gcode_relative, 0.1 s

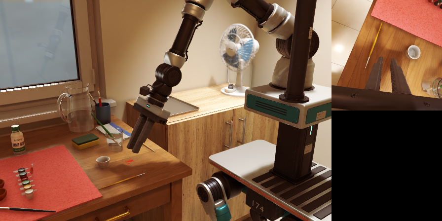R 204 567 838, 6 49 -87, 97 18 16, 19. Camera -649 985 1290, 80 -51 -32, -54 -84 -1

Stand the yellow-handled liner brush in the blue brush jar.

G91 G1 X-5.7 Y1.8 Z-3.2 A0.5 B1.2 C-1.3 S29.0
